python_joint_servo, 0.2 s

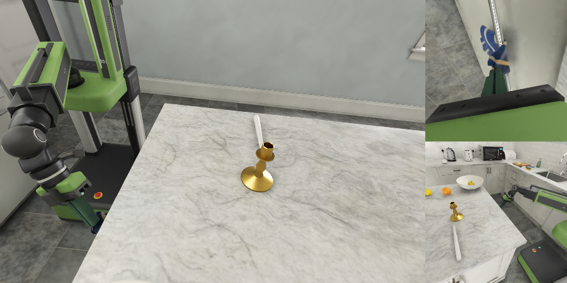R joints -29 67 18 -67 28, 617 394 806, 20 43 -88, 0 90 44, 2. Torso joints 531. Camera 880 700 1352, -77 0 -64, -6 99 9
arm.servo_j([-0.503, 0.067, 0.307, -1.174, 0.490])
arm.gripper.move(0.002)
torso.move(0.531)

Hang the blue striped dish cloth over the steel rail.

arm.gripper.move(0.000)
torso.move(0.503)
